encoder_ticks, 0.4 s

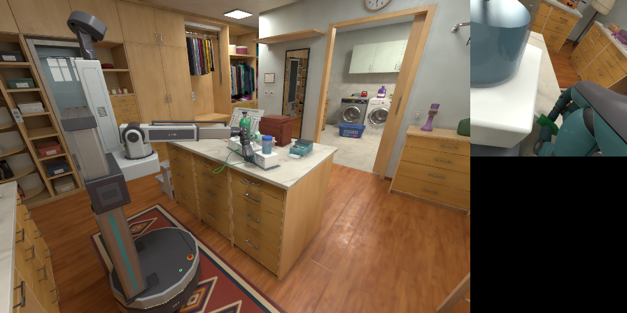R joints 17 83 197 -32 -84 109, 690 -293 908, 19 3 -98, -48 -87 -12, 0, tips 21 36 104, 19 59 105, 7 32 70, -8 29 63, -18 31 56. Torso joints 688. Base. Camera -150 -1196 1475, 56 73 -39, 79 -62 -3
2239,2997,197,1688,1097,3288,0,21,36,104,19,59,105,7,32,70,-8,29,63,-18,31,56,688,0,0,2048

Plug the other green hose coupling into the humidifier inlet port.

2235,3000,198,1693,1094,3272,0,21,48,95,21,47,98,7,33,70,-9,29,63,-17,31,57,688,0,0,2048
